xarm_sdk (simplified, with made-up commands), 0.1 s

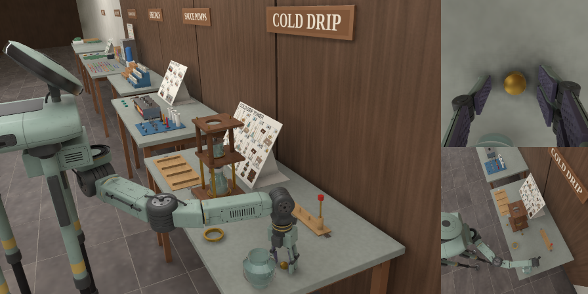R 743 -438 21, 6 3 -100, 50 -87 0, 55. Base. Camera 212 -1287 854, 34 86 -38, 92 -39 -7
arm.set_servo_cartesian([743.4, -438.2, 20.5, -179.9, -3.8, 29.9])
arm.set_gripper_position(392)
base.move(0.0, 0.0, 0.0)

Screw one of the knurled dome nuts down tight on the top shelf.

arm.set_servo_cartesian([743.6, -437.6, 20.7, -180.0, -3.8, 29.9])
arm.set_gripper_position(116)
base.move(0.0, 0.2, 0.0)
